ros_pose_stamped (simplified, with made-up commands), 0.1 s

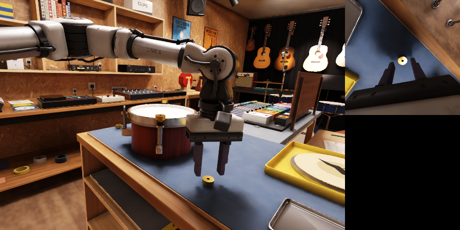R 723 -237 53, 0 0 -100, -80 60 0, 43. Base. Camera 394 -431 263, 70 67 -24, 70 -71 5
pose: {position: {x: 0.7227, y: -0.2369, z: 0.0528}, orientation: {x: 0.447, y: -0.895, z: 0.001, w: 0.002}}
gripper: {position: 0.0427}
base: {forward: 0.0000, left: 0.0000, turn_left: 0.000}

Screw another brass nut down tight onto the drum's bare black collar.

pose: {position: {x: 0.7235, y: -0.2373, z: 0.0364}, orientation: {x: 0.447, y: -0.895, z: 0.002, w: 0.002}}
